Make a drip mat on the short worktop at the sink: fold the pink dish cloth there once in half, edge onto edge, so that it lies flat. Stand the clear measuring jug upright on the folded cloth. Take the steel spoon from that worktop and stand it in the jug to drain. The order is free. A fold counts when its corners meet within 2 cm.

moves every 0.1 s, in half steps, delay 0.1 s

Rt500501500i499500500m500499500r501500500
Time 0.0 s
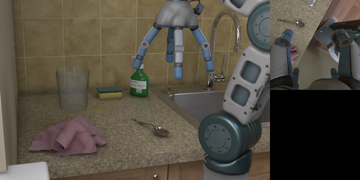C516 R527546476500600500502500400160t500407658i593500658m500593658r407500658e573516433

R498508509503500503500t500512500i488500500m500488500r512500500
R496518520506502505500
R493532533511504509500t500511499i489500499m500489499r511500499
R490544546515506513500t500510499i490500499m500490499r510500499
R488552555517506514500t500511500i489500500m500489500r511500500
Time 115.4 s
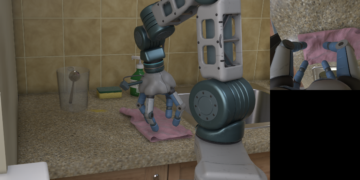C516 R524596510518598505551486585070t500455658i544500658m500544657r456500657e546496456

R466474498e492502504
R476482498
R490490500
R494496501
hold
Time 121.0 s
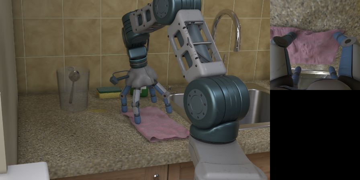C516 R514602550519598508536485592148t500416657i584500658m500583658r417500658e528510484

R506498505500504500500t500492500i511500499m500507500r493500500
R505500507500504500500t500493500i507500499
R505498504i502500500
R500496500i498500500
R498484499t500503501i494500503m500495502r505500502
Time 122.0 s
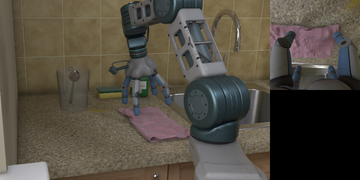C516 R513593549519598508539485591147t500414660i583500661m500581661r419500661e528509483

R445452466t500507498i496500497m500496497r504500497
R447454467t500510500i492500499m500491499r509500499
R458464473t500511500i490500500m500489500r511500500
R472476480t500511500i489500500m500489500r511500500
R488488490t500504500i490500500m500495500r504500500
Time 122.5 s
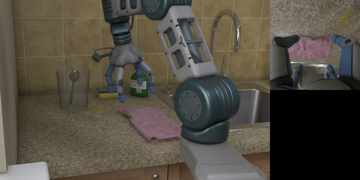C516 R500581541519598508539485591122t500429658i573500658m500570658r430500658e521507476

Rt500504500i497500500m500496500r504500500
Rt500503500i496500500
R500500500m500496500r504500500
Rt500504500i495500500m500495500r505500500
R505502494498496499500t500511500i489500500m500488500r511500500
R511504486496488499500t500511500i489500500m500488500r511500500
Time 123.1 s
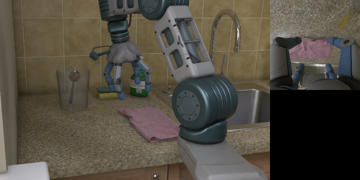C516 R499580540519598508539485591109t500436658i565500658m500564658r436500658e519507476

R520504475496480499500t500511500i489500500m500488500r512500500
R527506468496474499500t500512500i488500500m500488500r512500500
R530506460493470499500t500512500i488500500m500488500r512500500
R533508457493468499500t500511500i488500500m500494500r511500500
R534508458493466499500t500506500i494500500m500494500r506500500e551482469
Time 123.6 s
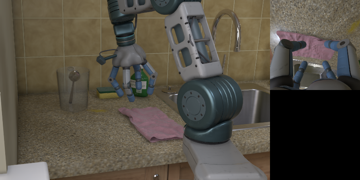C516 R505582533519598508521488597073t500454658i548500658m500546658r453500658e527502470

R534508458491466498500t500502499i497500499m500497499r503500499e548486472
R536508457491466498500t500505499i493500498m500491498r507500498
R533508457491466498500t500501500i498500500m500498500r501500500
R533508457493466499500i499500500
R534508458493466499500
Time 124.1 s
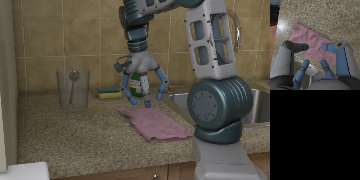C516 R513584522518598507489495599056t500462657i538500657m500538657r462500657e539498462

R536508457491466498500t500499500r499500500
R533508457493466496500
R533508457493466496500
R536508457491466498500
R534508458491466498500
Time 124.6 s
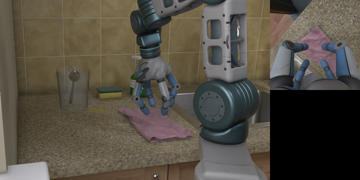C516 R522587511518598507458501591060t500461657i540500657m500539658r461500657e550496453

R533508457493466499500
R533508457493466499500
R533510457491466498500
R529516459493466496500
R525520461493466496500
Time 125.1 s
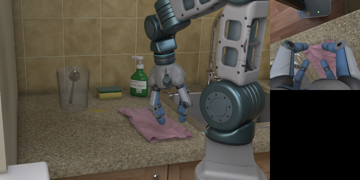C516 R531589499517598506432507573060t500461657i540500657m500539658r460500657e561495444

R519522464491468498500
R514524467493472499500e524500496
R508522478496480499500e519498502
R507514485497486500500e510498503
R501506493e504500501
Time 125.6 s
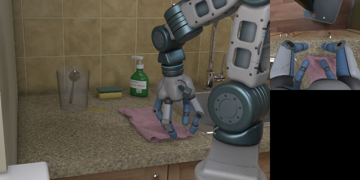C516 R536595490517598506415512552060t500461657i540500657m500539658r460500657e567495441

R500502497
hold
hold
hold
hold
Re489502494
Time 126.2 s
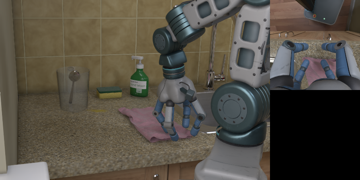C516 R536596489517598505414512549060t500461657i540500657m500539658r460500657e568495441

R497498503t500505500i495500500m500495500r505500500
R487494513503500503500
R480486528506502505500t500505500i495500500m500495500
R464476543510504510500t500501500i499500500r501500500e496500515
R450470558514506514500t500504499i494500498m500493498r506500498
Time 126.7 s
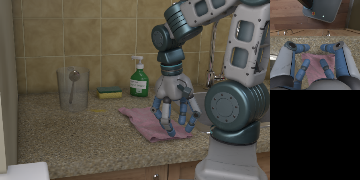C516 R533594494514599508414508550050t500466657i535500657m500535658r465500657e566495441

R444464568517508517500t500501500i499500500m500499500r500500501
R439462574519508521500t500503499i495500499m500495499r504500499
R436462575519506521500t500500501i501500501m500501501r499500501
R439460574519506521500t500503499i496500499m500495499r504500499
R436460575520508519500t500499501i501500501m500502501r500500501
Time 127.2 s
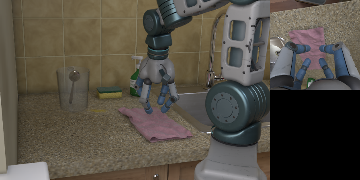C516 R517584512499597523418486555044t500468657i532500657m500531657r468500657e562495446

R436462575518508520500t500499500
R437464577512504520500
R438468579506500521500m500502500
R437470580499498520500
R435472579495496519500
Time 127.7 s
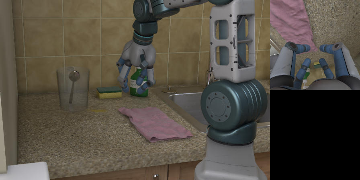C516 R500574533483593532424467556046t500467657i532500658m500532658r468500658e553496454

R434474580494494521500
R436474582494494521500
R436474582494494521500
R435474579494494521500
R436478575494494521500
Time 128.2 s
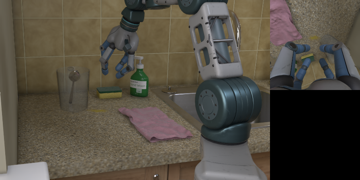C516 R482567554466591525428458555046t500467657i532500658m500533657r468500658e542503475

R440484564493494518500
R445496545
R447506527499498504500
R453508513e447544529
R461508510502500501500e460532517
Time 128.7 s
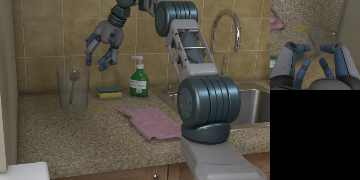C516 R467565567457588520431453555046t500467657i532500658m500533657r468500658e529520496

R474506507e481520508
R490502502e496510502
Re500504500
hold
hold
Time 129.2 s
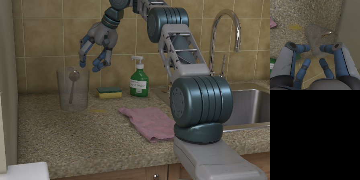C516 R463566568456587521431452554046t500467657i532500658m500533657r468500658e524524499

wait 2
R496512502i498500500m500499500r502500499e493498499
R493526505t500504499i494500498m500494498r507500498e484478482
R493538505t500499500i499500500m500499500r501500500e482466472
R497540503500500500500t500503500i496500499m500496499r505500499e488472474
R500536503t500499501i501500501m500502501r499500501e490484484
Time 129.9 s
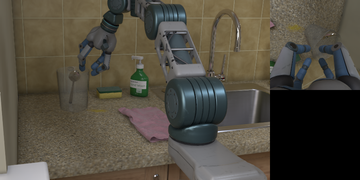C516 R462571568456588520431453554041t500469657i529500657m500530657r471500657e522521496

R499530504t500503499i496500499m500497499r504500499
R497518500t500500501i502500501m500501501r497500501
Rt500500501
R502498501t500499501
hold
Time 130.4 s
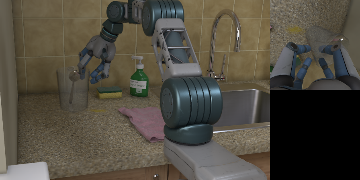C516 R462578569456588520431453554041t500470658i529500657m500530657r471500657e520519494

Rt500500499i501500500
Rt500506500i495500500m500495500r506500500
Rt500506500
Ri495500500m500494500
Rt500506500i494500500m500495500r506500500
Rt500506500i495500500m500495500r506500500
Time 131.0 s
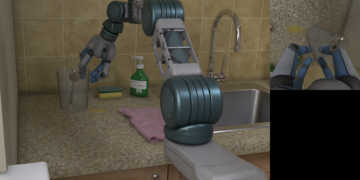C516 R462577569456588520431453554032t500475658i526500658m500526658r475500658e520519494

Rt500506500i495500500m500495500r506500500
Rt500506500i494500500m500494500r506500500
Rt500500499i494500500m500494500r506500500
Ri494500500m500494500r506500500
Ri494500499m500494499r506500499
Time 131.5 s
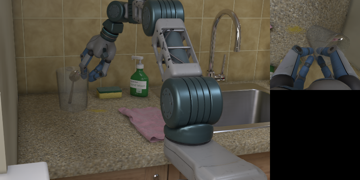C516 R462577569456588520431453555018t500481658i518500658m500519658r483500658e520519494

Ri494500500m500494500r501500500
Ri494500499m500493499
Ri494500500m500493499
Ri494500499m500492498r501500499
Ri498500499m500496498r503500498
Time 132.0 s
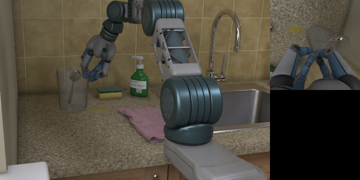C516 R462577569456588520431453554015t500480657i511500658m500513659r484500658e520519494

Rt500505498i492500495m500489494r511500495
Rt500511495i484500490m500481489r519500490
Rt500514493i479500486m500477485r523500487
Rt500511494i480500487
Ri480500487m500478486
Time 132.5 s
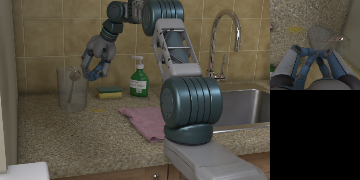C516 R462578569456588520431453555008t500484655i509500657m500511658r487500657e520519494

Rt500508496
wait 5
R500496497
Rt500507497i480501487r521501487
Ri480501487r521501487
R500500500i480501487r521501488
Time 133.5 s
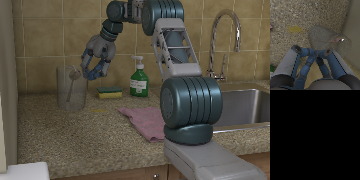C516 R462577569456588521431453554007t500485655i509500657m500511658r487500657e520519493

R500498500i479502487r521502488
R501484498500504500500i479502487r521502488
R507468495500508500500i479502486r521502487
R521460487501514498500i479502486r521502487
R539460475500516497500i479502486r521502487
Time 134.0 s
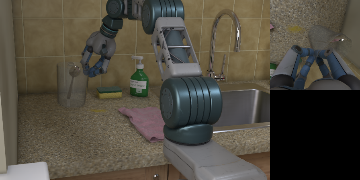C516 R462573569458588522433453557007t500484655i509500657m500511658r487500657e520518492

R556462463498518499500i479502487r521502488
R570470456498522499500i479502487r521502488
R578482453498522496500i479503486r521503487
R576488448498522496500i479503486r521503487
R576494451498522496500i479503486r521503487
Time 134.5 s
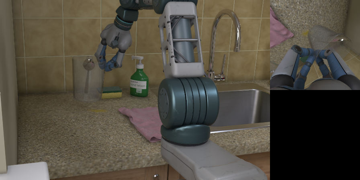C516 R479566558465589529443455569007t500484655i509500657m500511658r487500657e525503475

R579496451498522496500i479503486r521503487
R579498451498522496500i479503486r521503487
R579498451498522496500i479503486r521503487
R578496453498522496500i479503486r521503487
R578496453498522496500t500506497i479503486r521503487
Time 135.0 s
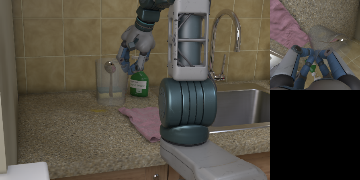C516 R500565545474590535457456579007t500484655i509500657m500511658r487500657e531496455

R578496453498522496500i479503486r521504487e519496438
R578496453498522496500i479504486r521504487
R579498454498522496500i479504486r521504487
R574502454498520496500i479504486r521504487
R563514461498516499500i479504486r521504487
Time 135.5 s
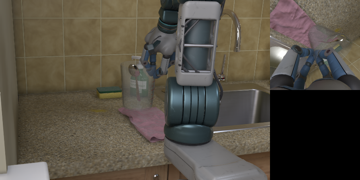C516 R521565533484591539472458586007t500484655i509500657m500511658r487500657e534495438

R550526471498512499500i479504486r521504487
R534532481i479504486r521504487
R517530488i479504486r521504487
R508518494i479504485r521504487
Ri479504485r521504487
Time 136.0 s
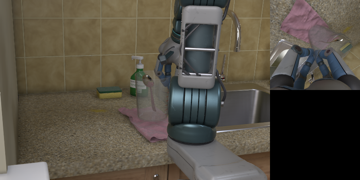C516 R531572527488591539478459588007t500484655i509500657m500511658r487500657e535496431

Rt500505498i479504486r521504487
Ri479504486r521504487
Ri479504486r521504487
R500504500i479504486r522504487
R500508500i479504486r522504487
R500510500i479504486r522505487
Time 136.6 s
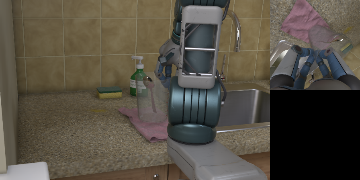C516 R531573527488591539478459589008t500484655i509500656m500511658r487500657e535496432

R498510499i479504486r522505487
R498510499i479505486r522505487
R500510500i479505486r522505487
R500510500i478505486r522505487
R500510500i478505486r522505487
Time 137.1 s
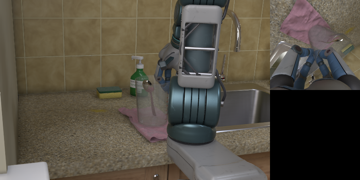C516 R531576527488591539478459589008t500484655i509500656m500511658r487500657e535496432

R500508500i478505486r522505487
R500506500i478505486r522505487
Ri478505486r522505487
R500498500t500504498i478505485r522505486
Ri478505485m500478486r522505486
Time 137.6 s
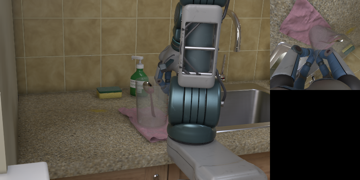C516 R531577527488591539478459588007t500484655i509500657m500511658r487500657e535496433

Ri478505485r522505486
Ri478505485r522505486
Ri478505485r522505486
Ri478505485r522505486
R498500499t500502499i488503493m500487493r512503493
Rt500501500i499500500m500499500r501500500
Rt500498500i502500500m500502500r498500500
Rt500496500i504500500m500504500r496500500
Rt500489500i514500499m500514499r489500499
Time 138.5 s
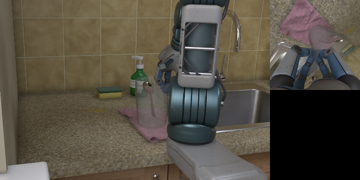C516 R531577527488591539478459588010t500484656i510500657m500512659r485500658e535496433

Rt500484501i520500499m500519498r484500499
Rt500488502i515500500m500515499r488500500
Rt500498502m500506500r494500501
Rt500503501i502500501
Rr501500500
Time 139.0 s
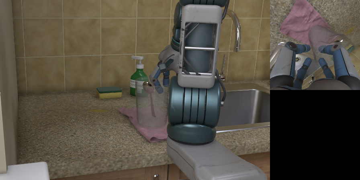C516 R531577527488591539478459588043t500468657i528500657m500530657r471500657e535496433

R501494498m500499500
R504480498
R507464498
R509448495
R510440488
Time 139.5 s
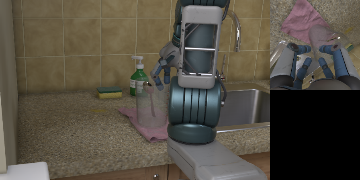C516 R531573527488591540478459588038t500472657i529500658m500529658r471500657e535496431

R508436478
R505436468
R503438461
R503446461
R501462470
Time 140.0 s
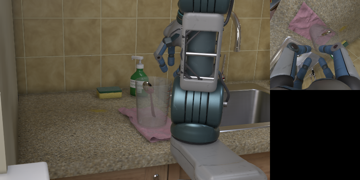C516 R533557520488591540478458588038t500472657i529500658m500529658r472500657e534499423

R500478482
hold
R498498499
hold
hold
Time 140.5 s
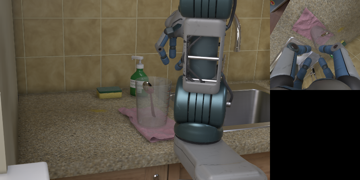C516 R533551515488591539478459588038t500472657i529500658m500529658r472500657e534500420

hold
hold
hold
hold
hold
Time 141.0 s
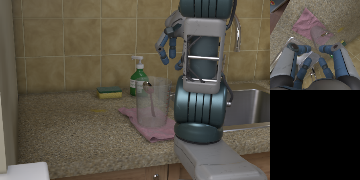C516 R533551515488591539478459588038t500472657i529500658m500529658r472500657e534500420

hold
hold
hold
hold
hold
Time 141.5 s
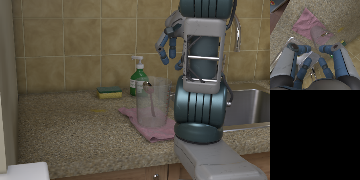C516 R533551515488591539478459588038t500472657i529500658m500529658r472500657e534500421

done
